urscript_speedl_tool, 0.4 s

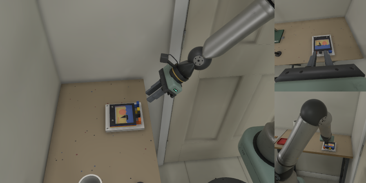R 50 640 627, -70 71 -6, -9 0 100, 25. Base. Camera 773, 0 70 71, 100 0 0

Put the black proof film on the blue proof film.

speedl(in_tool([0.020, -0.001, -0.058, -0.02, -0.01, 0.00]), a=5)
rq_move(93)
set_base([0.000, 0.000, 0.000])
